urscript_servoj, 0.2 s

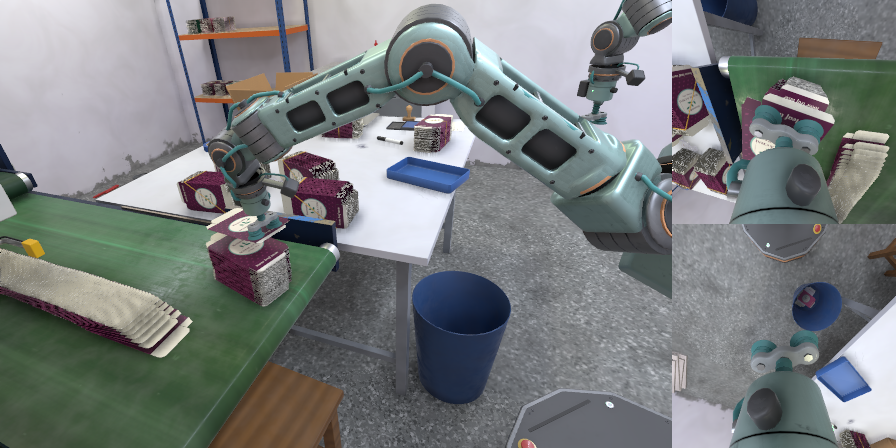R joints 148 20 61 115 62 -46 2, 425 -116 1033, 0 0 -100, 0 100 0, 40. L joints 152 41 -40 72 -10 -61 -14, 450 696 957, 18 -14 -97, -50 84 -21, 0. Torso joints 558. Camera -214 775 1343, 82 -28 -51, -36 -93 -8
servoj([2.5758, 0.3575, 1.0617, 2.0003, 1.0734, -0.8004, 0.0312]) # right
rq_move(0) # right
servoj([2.6587, 0.7080, -0.6991, 1.2589, -0.1725, -1.0612, -0.2518]) # left
rq_move(255) # left
set_torso([0.558])

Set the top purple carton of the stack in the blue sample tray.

servoj([2.5758, 0.3597, 1.0607, 2.0012, 1.0733, -0.7997, 0.0300]) # right
servoj([2.6756, 0.6825, -0.6934, 1.3101, -0.1675, -1.0314, -0.2392]) # left
